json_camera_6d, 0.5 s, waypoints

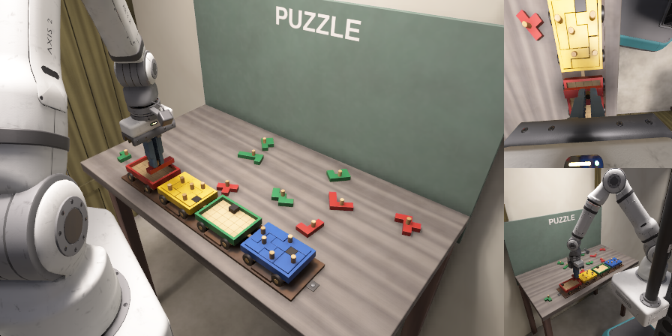R -226 -18 898, 4 82 58, -68 45 -59, 8. Base. Camera 589, -3 -81 -58
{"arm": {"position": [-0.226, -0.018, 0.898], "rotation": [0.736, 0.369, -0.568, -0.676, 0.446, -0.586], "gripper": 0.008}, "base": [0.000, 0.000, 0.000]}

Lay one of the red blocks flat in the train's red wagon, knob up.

{"arm": {"position": [-0.225, -0.015, 0.901], "rotation": [0.738, 0.368, -0.566, -0.674, 0.447, -0.588], "gripper": 0.000}, "base": [0.000, 0.000, 0.000]}
